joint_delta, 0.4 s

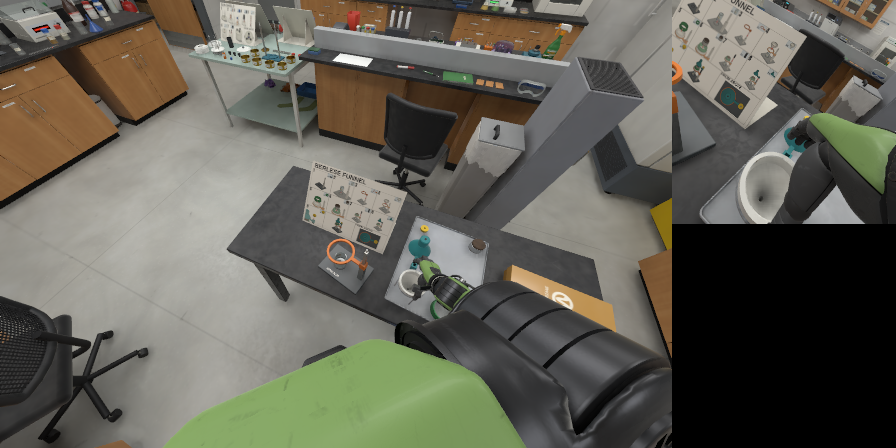R joints -37 40 102 -35 71, 287 -392 143, 8 12 -99, 82 -57 0, 96, tips 15 -21 118, 21 115 119, 4 116 120, -12 116 116. Torso joints 929. Base. Camera 117 -26 912, 53 -20 -83, -35 -94 0

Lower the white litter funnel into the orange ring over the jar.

R528465452526461500t500500500i500500500m500500500 B500500500
